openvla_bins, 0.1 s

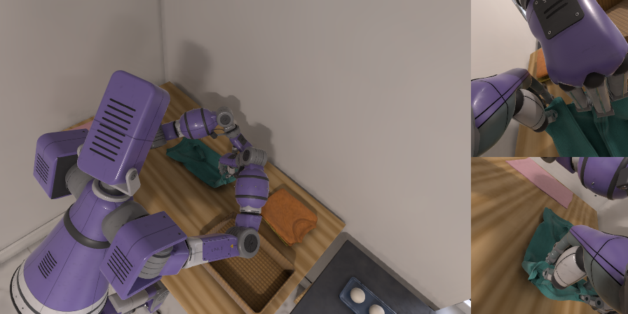R -38 75 1233, -10 65 75, -71 -58 40, 0, tips 16 43 121, 20 58 125, 3 59 126, -13 52 122. L 19 22 1289, -11 64 76, -86 -44 25, 0, tips 19 -44 121, 25 -60 125, 5 -59 125, -13 -54 122. Base. Camera 1888, 13 -62 -77

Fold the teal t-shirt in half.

124 121 125 126 128 127 0 129 129 128 128 128 128 127 127 128 128 127 128 124 120 125 125 128 127 0 128 128 128 128 128 128 128 128 128 128 128 128 128 128 128
